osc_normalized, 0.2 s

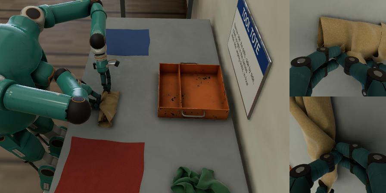R 371 -3 28, 52 15 -84, -85 9 -51, 0, tips 0 -1 144, 12 6 146, -12 7 146. L 403 82 56, 12 -28 -95, 0 -96 29, 0, tips 0 7 146, 12 -4 147, -12 -5 147. Base. Camera 633 -927 1022, -3 70 -71, 100 4 0

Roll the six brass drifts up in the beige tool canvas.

[0.000, 0.000, 0.000, 0.000, 0.000, 0.000, 0.99, 0.000, 0.000, 0.000, 0.000, 0.000, 0.000, 0.000, 0.000, 0.000, -0.033, 0.021, -0.040, -0.079, -0.101, 0.039, 1.00, 0.000, 0.000, 0.000, 0.000, 0.000, 0.000, 0.000, 0.000, 0.000, 0.000, 0.000, 0.000]
